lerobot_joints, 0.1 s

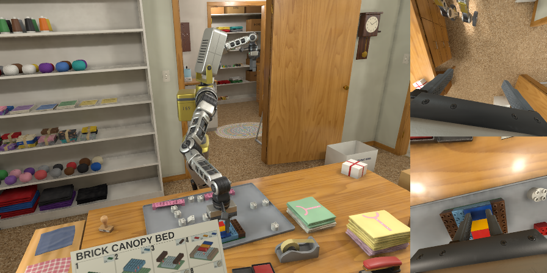R joints -32 51 56 54 -126 84 11, 89 -723 58, 1 0 -100, -95 -30 0, 32. L joints -14 138 35 80 136 -106 19, 385 337 568, 0 0 -100, 0 100 0, 110. Torso joints 469. Base. Camera 48 -1600 795, -1 94 -35, 100 -1 -4
{"right_j1.pos": -31.8, "right_j2.pos": 51.0, "right_j3.pos": 55.9, "right_j4.pos": 54.5, "right_j5.pos": -125.5, "right_j6.pos": 83.7, "right_j7.pos": 10.6, "right_grip.pos": 29, "left_j1.pos": -14.4, "left_j2.pos": 138.3, "left_j3.pos": 34.7, "left_j4.pos": 80.4, "left_j5.pos": 135.6, "left_j6.pos": -106.3, "left_j7.pos": 18.8, "left_grip.pos": 100, "t1.pos": 469.0, "forward.pos": 0.0, "left.pos": 0.0, "turn_left.pos": 0.0}

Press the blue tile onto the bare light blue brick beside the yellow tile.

{"right_j1.pos": -31.7, "right_j2.pos": 51.0, "right_j3.pos": 55.8, "right_j4.pos": 54.3, "right_j5.pos": -125.6, "right_j6.pos": 83.5, "right_j7.pos": 10.6, "right_grip.pos": 28, "left_j1.pos": -14.4, "left_j2.pos": 138.3, "left_j3.pos": 34.7, "left_j4.pos": 80.4, "left_j5.pos": 135.6, "left_j6.pos": -106.3, "left_j7.pos": 18.8, "left_grip.pos": 100, "t1.pos": 469.0, "forward.pos": 0.0, "left.pos": 0.0, "turn_left.pos": 0.0}
